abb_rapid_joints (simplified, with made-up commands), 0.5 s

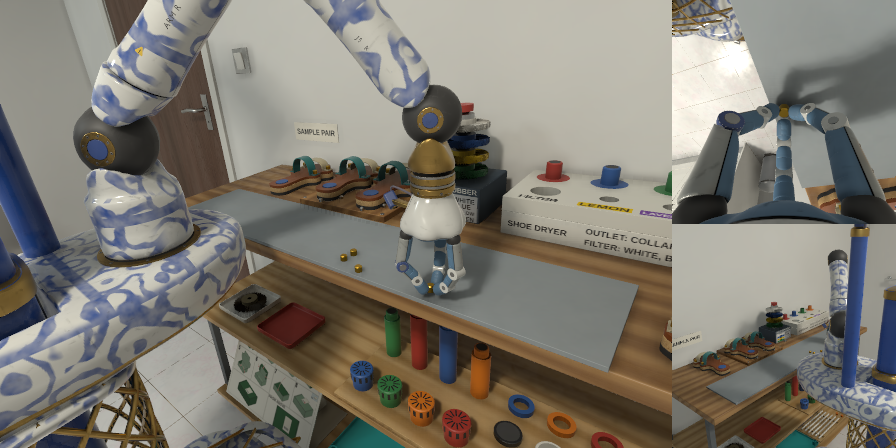R joints 51 38 -8 107 8 36 -18, 304 -382 32, 0 0 -100, 70 -71 0, 10, tips 0 -15 147, 11 8 147, -9 5 145. Torso joints 541. Base. Camera -159 -640 370, 66 64 -40, 66 -74 -10
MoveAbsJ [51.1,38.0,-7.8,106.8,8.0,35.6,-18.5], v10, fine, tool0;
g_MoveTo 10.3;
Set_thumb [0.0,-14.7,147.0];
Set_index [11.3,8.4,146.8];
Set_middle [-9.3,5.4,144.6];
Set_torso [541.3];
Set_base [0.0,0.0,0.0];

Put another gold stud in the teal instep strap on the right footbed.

MoveAbsJ [44.1,27.4,-9.1,108.8,5.8,44.2,-12.2], v200, fine, tool0;
g_MoveTo 0.0;
Set_thumb [0.0,-11.2,145.6];
Set_index [9.3,3.4,144.8];
Set_middle [-9.1,5.1,144.5];
